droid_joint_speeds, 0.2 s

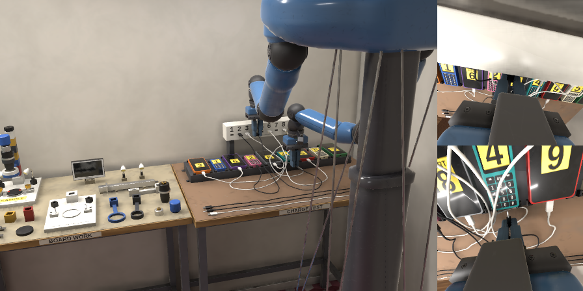R joints -28 18 82 0 -100 28, 490 1 869, 0 0 -100, 0 -100 0, 8. L joints -10 41 60 0 -102 10, 656 113 963, 0 0 -100, 0 -100 0, 15. Torso joints 744. Base. Camera -1186 739 1608, 91 -22 -34, -25 -97 -3

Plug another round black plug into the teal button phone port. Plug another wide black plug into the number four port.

[0.01, 0.06, -0.09, -0.02, 0.04, -0.01, 1.00, 0.02, 0.06, -0.10, 0.01, 0.06, -0.02, 1.00, 0.000, 0.000, 0.000, 0.00]
